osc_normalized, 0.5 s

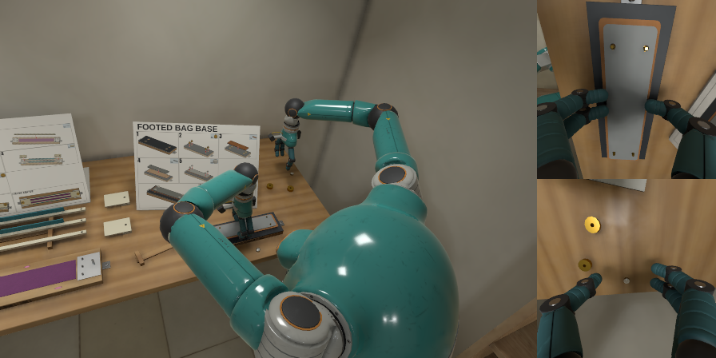R 482 -454 888, 0 -1 -100, 85 -52 1, 68, tips 0 -43 146, 12 42 146, -12 41 147. L 409 -106 832, -2 1 -100, 86 -51 -2, 44, tips 0 32 130, 12 -30 131, -12 -30 131. Base. Camera -6 478 1700, 38 -65 -66, -79 -60 14

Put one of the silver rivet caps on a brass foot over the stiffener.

[0.000, 0.000, 0.000, 0.000, 0.000, 0.000, -0.09, 0.000, 0.000, 0.000, 0.000, 0.000, 0.000, 0.000, 0.000, 0.000, 0.000, 0.000, 0.031, 0.000, 0.000, 0.000, 0.19, 0.000, 0.026, 0.011, 0.000, -0.031, 0.010, 0.000, -0.031, 0.010, 0.000, 0.000, 0.000]
